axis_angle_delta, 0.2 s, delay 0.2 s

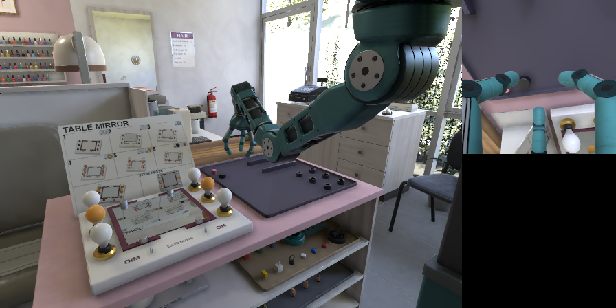R 657 -78 123, 7 7 -99, -74 68 0, 60, tips 0 -39 152, 33 19 152, -33 19 152. Base. Camera -175 455 427, 82 -49 -30, -52 -86 -2

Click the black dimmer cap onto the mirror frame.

position: 4.9 4.4 -3.9; rotation: -0.22 0.12 0.97 21.0; gripper: 6.1; thumb: 0.0 -0.1 0.0; index: 0.0 0.0 0.0; middle: 0.0 0.0 0.0
base: 0.0 0.0 0.0
